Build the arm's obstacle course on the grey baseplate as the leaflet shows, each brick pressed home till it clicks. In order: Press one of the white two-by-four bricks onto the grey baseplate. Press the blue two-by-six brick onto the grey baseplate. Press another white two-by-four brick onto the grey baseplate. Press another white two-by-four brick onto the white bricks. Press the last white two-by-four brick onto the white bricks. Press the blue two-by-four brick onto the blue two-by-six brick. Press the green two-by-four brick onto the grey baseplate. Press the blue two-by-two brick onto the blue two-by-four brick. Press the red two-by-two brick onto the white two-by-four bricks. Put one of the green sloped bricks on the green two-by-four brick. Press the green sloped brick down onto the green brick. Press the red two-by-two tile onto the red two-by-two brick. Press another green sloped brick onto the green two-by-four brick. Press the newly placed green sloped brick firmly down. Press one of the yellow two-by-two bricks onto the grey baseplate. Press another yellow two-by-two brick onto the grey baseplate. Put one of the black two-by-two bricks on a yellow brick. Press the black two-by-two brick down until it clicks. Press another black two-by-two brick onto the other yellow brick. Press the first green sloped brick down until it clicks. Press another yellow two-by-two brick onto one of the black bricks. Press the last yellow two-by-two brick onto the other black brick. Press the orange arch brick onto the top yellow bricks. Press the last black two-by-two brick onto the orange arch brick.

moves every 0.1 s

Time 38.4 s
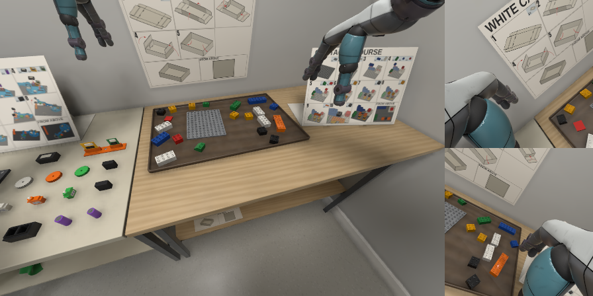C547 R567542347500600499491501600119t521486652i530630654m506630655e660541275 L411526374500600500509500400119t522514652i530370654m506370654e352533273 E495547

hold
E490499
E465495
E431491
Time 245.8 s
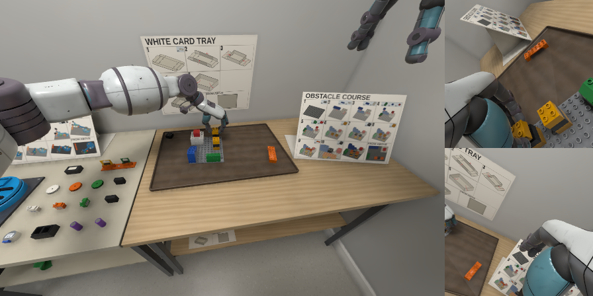C542 R578510337500600499502501600119t521486652i530630654m506630655e660521264 L492605405499598519400500492026t522466653i530420655m506419654e389534316 E502541

hold
L501503501
L501505503499500499500
L501506502e503501502
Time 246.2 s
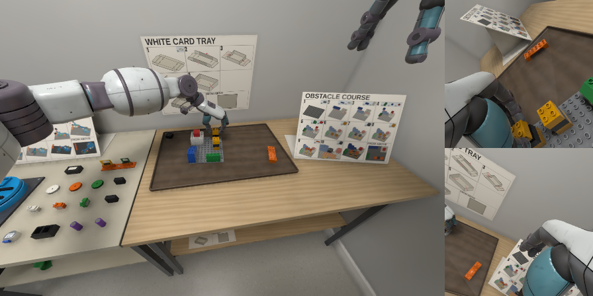C542 R578510337500600499502501600119t521486652i530630654m506630655e660521264 L493606405500598519400501493026t522466653i530420655m506419654e390535316 E502541

L500506501
L500504501
L500502501
hold
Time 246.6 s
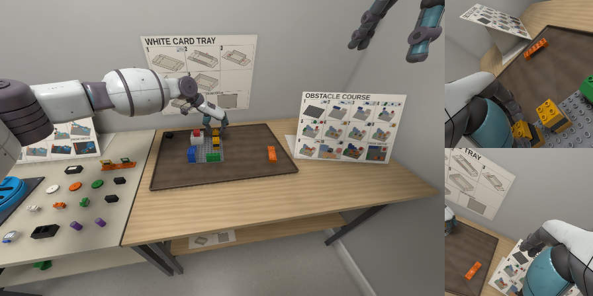C542 R578509337500600499502501600119t521486652i530630654m506630655e660521265 L493607406500598519400501492026t522466653i530420655m506419654e390535317 E502541

L499502500
L499502499
L499502498
L501502498
L502502499
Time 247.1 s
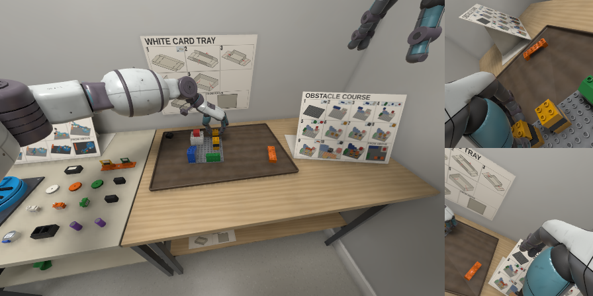C542 R578509337500600499502501600119t521486652i530630654m506630655e660521264 L493607405500598519400501492026t522466653i530420655m506419654e390535316 E502541

L502502500
L501503502
L500506502
L499510501
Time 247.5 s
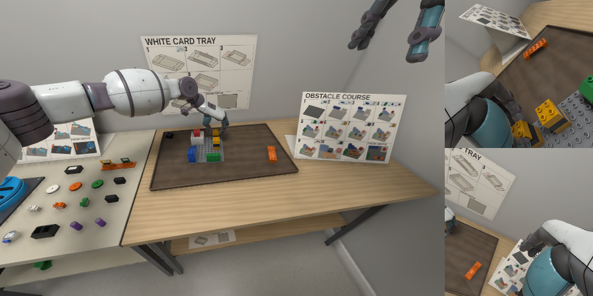C542 R578509337500600499502501600119t521486652i530630654m506630655e659521265 L493607405500598519400501492026t522466653i530420655m506419654e390536317 E502541

L499513500
L499514501
L499513501
L499512501
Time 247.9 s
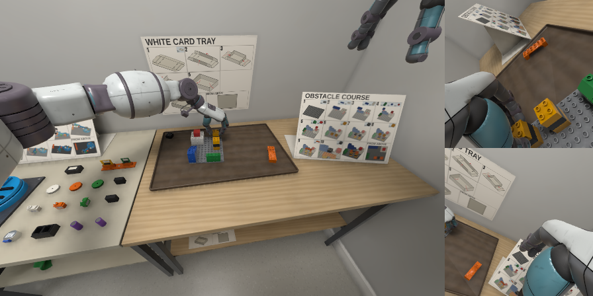C542 R578509337500600499502501600119t521486652i530630654m506630655e660521265 L493608406500598519400502492026t522466653i530420654m506419654e390537317 E502541

L499508501
L499503501
hold
L500503500
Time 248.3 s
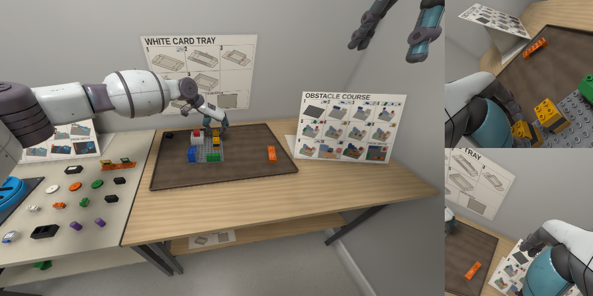C542 R578509337500600499502501600119t521486652i530630654m506630655e659521264 L493608405500598519400501493026t522466653i530420655m506419654e390536316 E502541

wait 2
L499502500t501480495i500513496m500506498
L499501500t500493499i500504499m500502500
Lt500501500i500499500m500499500
hold
Lt500501500
L500500501i500499500m500499500
L500499501t500503500i500497500m500497500
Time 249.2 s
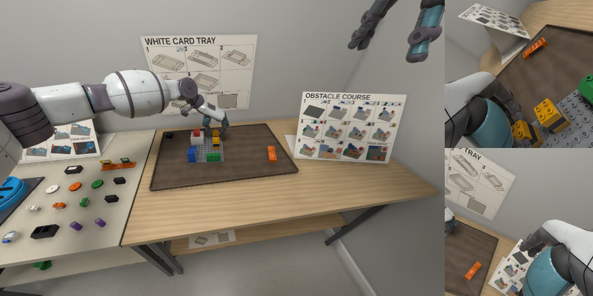C542 R578509337500600499502501600119t521486652i530630654m506630655e659521264 L493608405500598519400501493030t522468653i530418655m505417654e390536316 E502541

L500496500t500507500i500492500m500492500e500495500
L500489500t500510500i500490500m500491500e500491500
L502482499i500491500m500492500e500491500
L513480495499501500500t500504500e505489502
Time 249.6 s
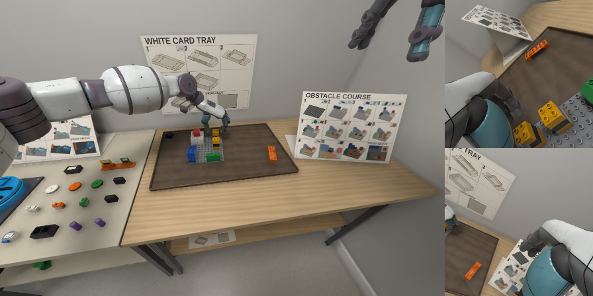C542 R578509337500600499502501600119t521486652i530630654m506630655e659520264 L493603405500598519400501492049t521477653i530408655m505408654e390533316 E502541

L525481489498502500500e512489506
L539486484497503500500e520491510
L549491481496504500500e528491513
L554497478495505500500e532496514
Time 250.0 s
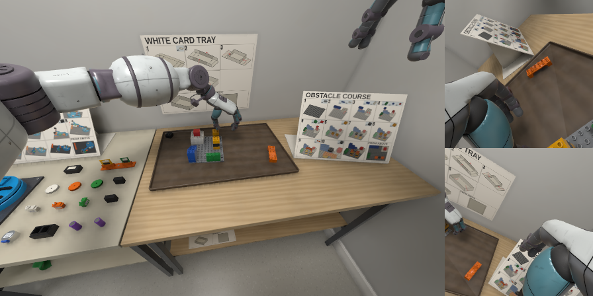C542 R578509337500600499502501600119t521486652i530630654m506630655e659520265 L508597399501599514400501497052t521478653i530405655m505406654e398529320 E502541

L554499478496505500500e534498514
L553502478496505501500e537500514
L554500478496505500500e538500513
L554501478495504500500e540501512
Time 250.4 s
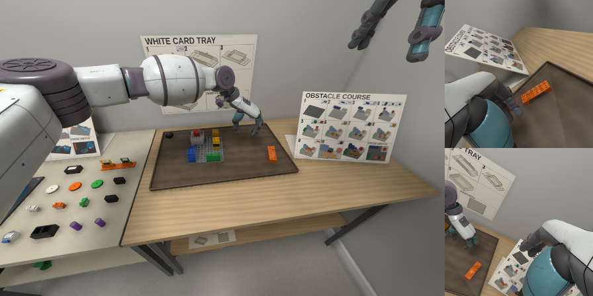C542 R578509337500600499502501600119t521486652i530630654m506630655e659520265 L531597389501600508400500504052t521478653i530405655m505406654e413528326 E502541

L553502479496504500500e541502511
L552508479496505500500e541505509
L548516480496504501500
L537524485497503501500
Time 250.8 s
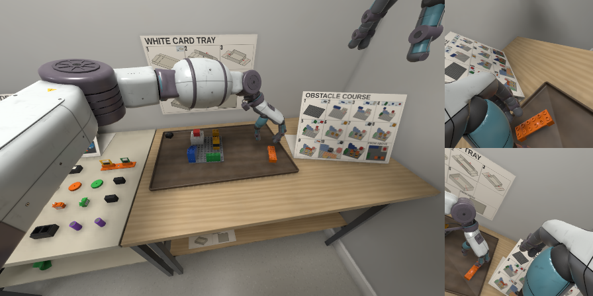C542 R578509337500600499502501600119t521486652i530630654m506630655e659520265 L553600380500600501401499510052t521478653i530405655m505406654e431530330 E502541

L525529490499502500500
L512527495e512515502
L503519499e505509501
L500510499e500505500
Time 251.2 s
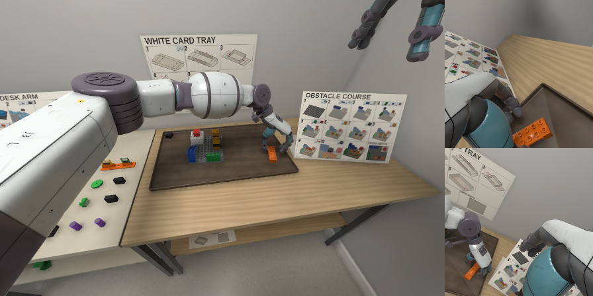C542 R578509337500600499502501600119t521486652i530630654m506630655e659520264 L560611377499600500401499512052t521478653i530405655m505406654e438537331 E502541

Le499503500
L500500500
hold
L500501500t500497500i500502500m500502500
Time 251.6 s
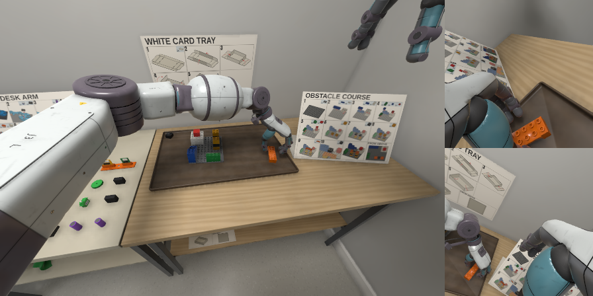C542 R578509337500600499502501600119t521486652i530630654m506630655e659521264 L560612377500600500401500512052t521478653i530405655m505406654e437538331 E502541

L500506500500501500500t500494500i500506500m500505500
L500511501t500494500
L500513501t500495500i500506500m500505500
L500511500t500496500i500506500m500505500
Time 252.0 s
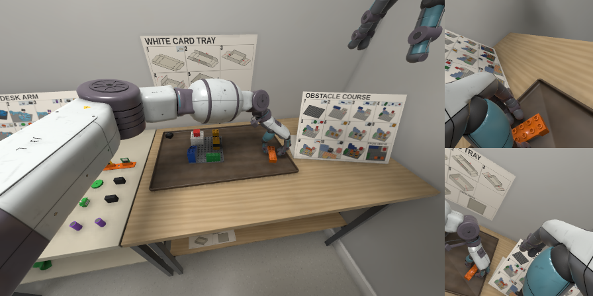C542 R578509337500600499502501600119t521486652i530630654m506630655e659521264 L560616377500600500401500513040t522472653i530412655m505411654e438540331 E502541

L500507500t500497500i500506500m500505500
L500503500t500496500i500506500m500505500
Lt500496500i500506500m500505500
Lt500496500i500506500m500505500
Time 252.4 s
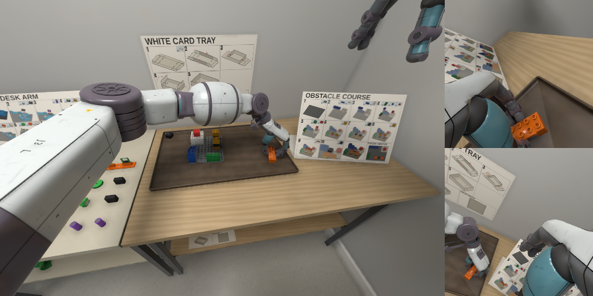C542 R578509337500600499502501600119t521486652i530630654m506630655e659521264 L560618377500600500401500513031t522469653i530418655m505417654e438542331 E502541

Lt500501500i500501500m500505500
Lt500494498i500505498m500501499
Lt501483496i500511497m501503498
L500499500t502473492i499516495m501506497
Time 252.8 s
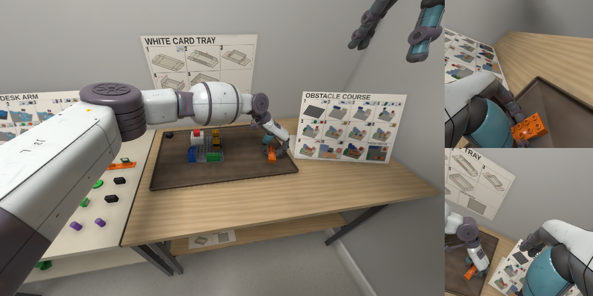C542 R578509337500600499502501600119t521486652i530630654m506630655e659521264 L560618377500600500401500513027t521468653i530421655m506419654e438542331 E502541

L500491500t503472492i499517494m500508497e499492500
L499480500i499518494m500509497e497486500
L496466501e495481500
L491456502499499500500e489476498
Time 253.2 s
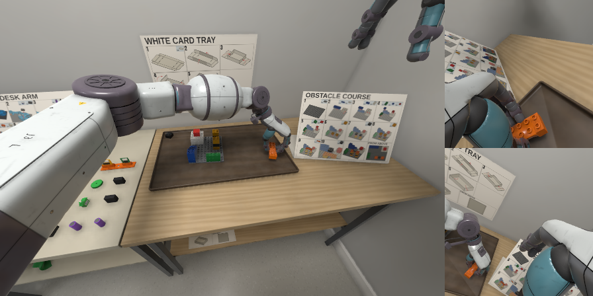C542 R578509337500600499502501600119t521486652i530630654m506630655e659520264 L560610377500600500401500513026t521467653i530421655m506420654e437536331 E502541

L480451506500498500500e479473496
L467456510500497500500e472475495
L455469514499496500500e464485493
L448482517499496500500e460493491
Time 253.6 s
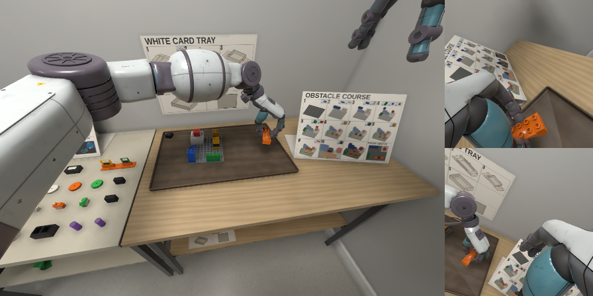C542 R578509337500600499502501600119t521486652i530630654m506630655e659521265 L547592381500600501400500509026t521467653i530421655m506420654e425526329 E502541

L444494517499495500500e459497490
L443497518499495500500e459499488
L443500518500495500500e460502487
L443501517500495500500e463502487
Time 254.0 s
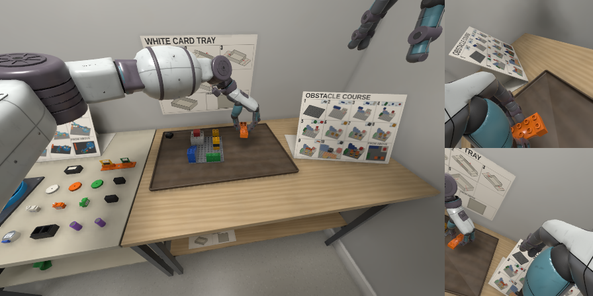C542 R578509337500600499502501600119t521486652i530630654m506630655e660521264 L523590389500600500400500501026t521467653i530421655m506420654e408526324 E502541

L443502517500495501500e466504487
L445503517499496501500e470505487
L452508515499496500500e475507489
L462512512500497500500e481506491
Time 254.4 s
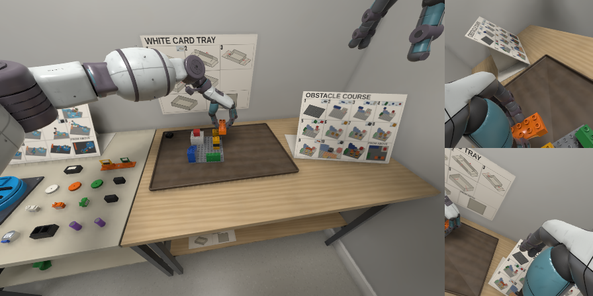C542 R578509337500600499502501600119t521486652i530630654m506630655e660520264 L500591395501600500400501495026t521467653i530421655m506420654e394528318 E502541

L477517507500498501500
L490516504
L498511501
hold
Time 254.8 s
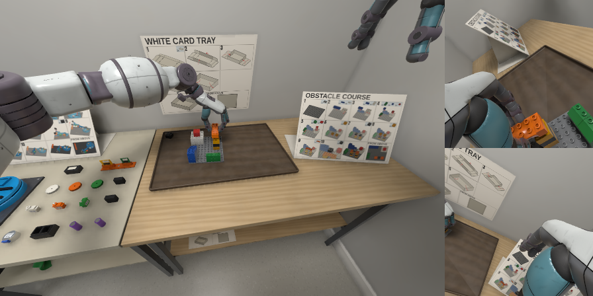C542 R578509337500600499502501600119t521486652i530630654m506630655e659521264 L493598397500600500400500493026t521467653i530421655m506420654e391532317 E502541

hold
hold
L501505500500498500500
L502509500499497500500
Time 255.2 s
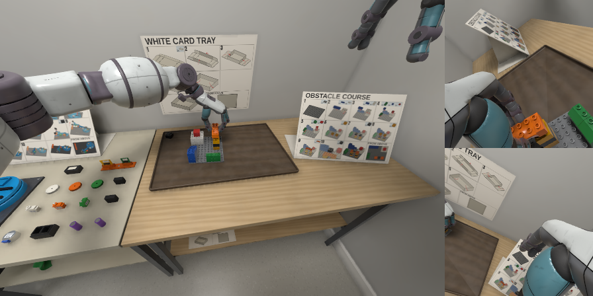C542 R578509337500600499502501600119t521486652i530630654m506630655e659521264 L493598397500600500400500493026t521467653i530421655m506420654e391532317 E502541

L502509500
L501506500
L500504501
L500502501
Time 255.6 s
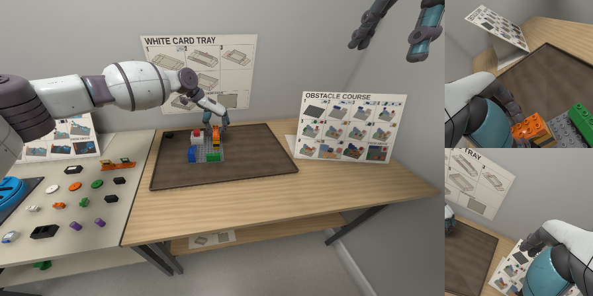C542 R578509337500600499502501600119t521486652i530630654m506630655e659521264 L494601397500600499400500490026t521467653i530421655m506420654e392533317 E502541

L499501501
L498501500
L498501499
L499501498
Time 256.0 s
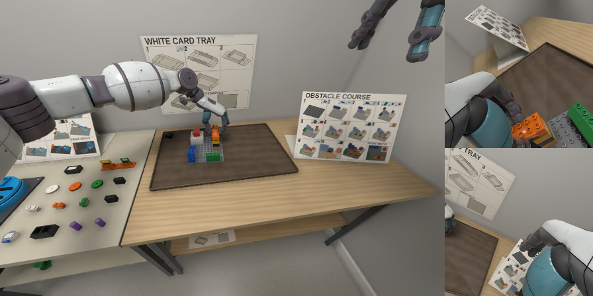C542 R578509337500600499502501600119t521486652i530630654m506630655e659521264 L493601397500600499400500490026t521467653i530421655m506420654e391534317 E502541

L501502498
L502502498
L503502500
hold
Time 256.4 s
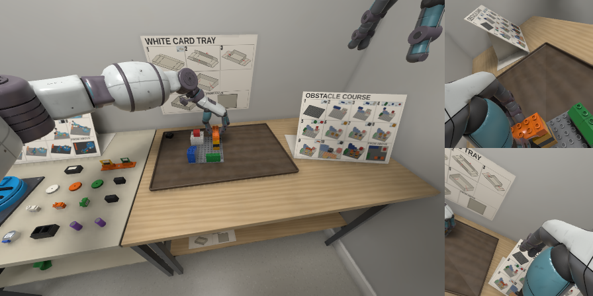C542 R578509337500600499502501600119t521486652i530630654m506630655e660521265 L494601397500600499400500490026t521467653i530421655m506420654e392534317 E502541

L501505501
L499507501
L499509501
L500509501e500502500
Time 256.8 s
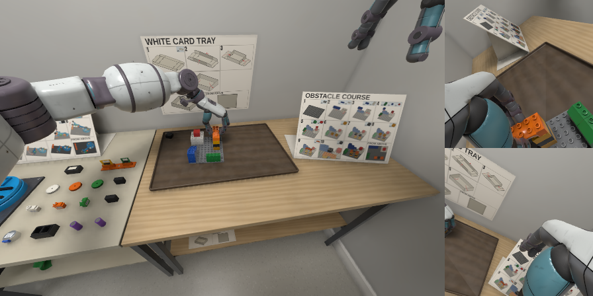C542 R578509337500600499502501600119t521486652i530630654m506630655e659521265 L494602397500600499400500490026t521467653i530421655m506420654e392534318 E502541

L500508501
L500507501500500500500
L500505501
L500503501
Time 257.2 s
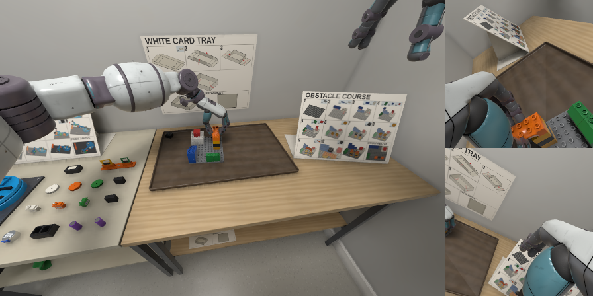C542 R578509337500600499502501600119t521486652i530630654m506630655e659520265 L494602397500600500400500490026t521467653i530421655m506420654e392534317 E502541

L500502501
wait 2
L500502501t503479495i500514496m500506498
L500501501t501493499i500505499m500502500
Lt500501500i500499500m500499500
L500501501
Li500499500
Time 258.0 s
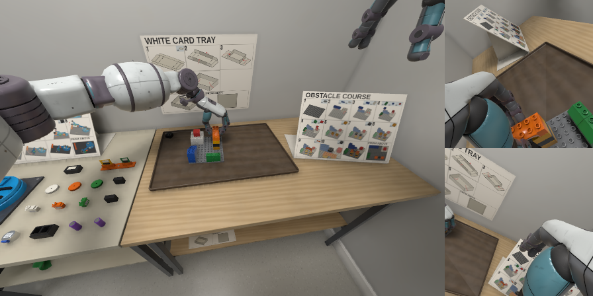C542 R578509337500600499502501600119t521486652i530630654m506630655e659520265 L494602397500600499400500490030t521469653i530419655m506418654e392534317 E502541

Lt500500499m500499500
L500499500t500502500i500497500m500497500
L500496500t500507500i500491500m500492500
L499489501500499500500t500507500i500491499
L497484501500496500500t500503500e496487497
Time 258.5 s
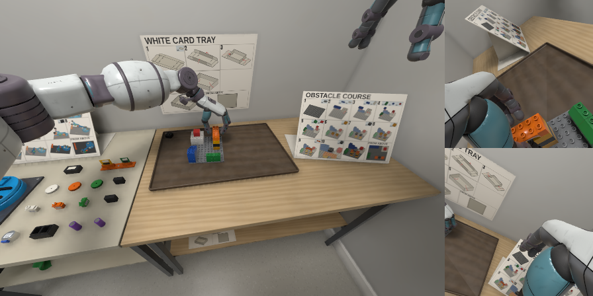C542 R578509337500600499502501600119t521486652i530630654m506630655e659520264 L494600397500600499401500490042t521474653i530412655m506412654e391533317 E502541

L491483502500489500500i500499500e489484493
L486485503500483500500e483482489
L481491504500478499500t500499500e480481486
Re500499500 L479495506500475499500e480479485
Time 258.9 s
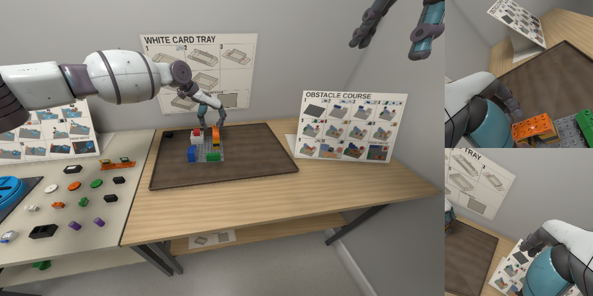C542 R578509337500600499502501600119t521486652i530630654m506630655e659521264 L488595399500600499406500467044t521474653i530410655m506410654e385525313 E502541

L478497507501474500500e483475485
L478503505500474501500
L479499507501473500500
L479500506500473500500
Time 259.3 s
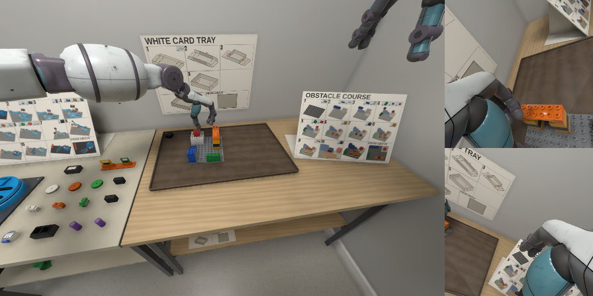C542 R578509337500600499502501600119t521486652i530630654m506630655e659521265 L479594402501600499425500433043t521474653i530411655m506410654e379515307 E502541

L478500505500474500500e496474490
L478500506501474500500
L478501506501474501500e498485494
L478501506500474501500e495499496
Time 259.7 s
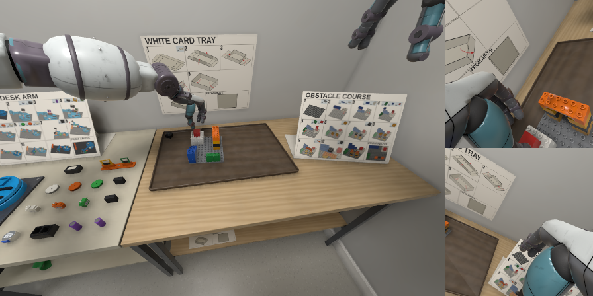C542 R578509337500600499502501600119t521486652i530630654m506630655e659521265 L470594404501600500456501410043t521474653i530411655m506410654e378507304 E502541

L478501506500473501500e496503498
L478501506500473501500e500500500
L479501506500473501500e504494501
L479501506500474501500
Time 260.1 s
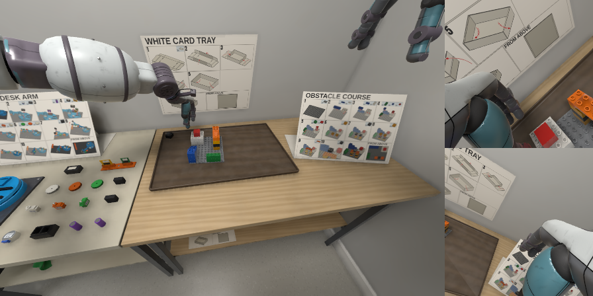C542 R578509337500600499502501600119t521486652i530630654m506630655e659521265 L460594407502600500495500400043t521474653i530411655m506410654e377507303 E502541

L479500506500474502500
L478500507500473502500
L478501507500473501500e512495507
L478501506499474501500e513496508
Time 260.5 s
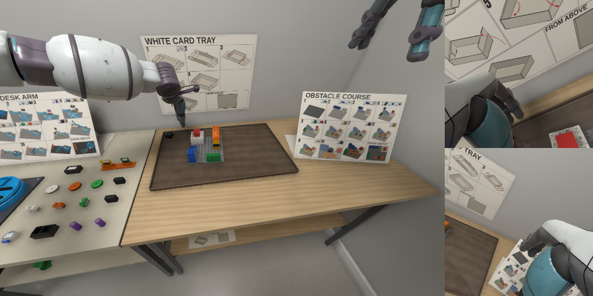C542 R578509337500600499502501600119t521486652i530630654m506630655e659521265 L451594409501600501533500406043t521474653i530411655m506410654e380505304 E502541

L479500506499474501500e514497509
L479500506499473501500e516499511
L479501506499473502500e516499510
L479502506499474502500e518501512
